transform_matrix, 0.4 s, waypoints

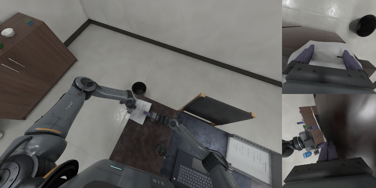R 368 17 787, 16 88 -45, -8 -45 -89, 6. L 390 151 741, 0 0 -100, 98 -17 0, 94. Base. Head 15 69. Camera 214 15 1656, 35 9 -93, 26 -97 0
right matrix: 0.984 -0.080 0.159 0.368 -0.178 -0.445 0.877 0.017 0.000 -0.892 -0.453 0.787; gripper: 0.006
left matrix: 0.174 0.985 0.004 0.390 0.985 -0.174 -0.001 0.151 0.000 0.004 -1.000 0.741; gripper: 0.094
base: 0.000 0.000 0.000
head: 0.260 1.200

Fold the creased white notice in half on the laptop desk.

right matrix: 0.984 -0.081 0.159 0.368 -0.178 -0.446 0.877 0.016 0.000 -0.891 -0.453 0.787; gripper: 0.000
left matrix: 0.176 0.984 0.003 0.390 0.984 -0.175 -0.003 0.149 -0.002 0.003 -1.000 0.737
head: 0.262 1.200
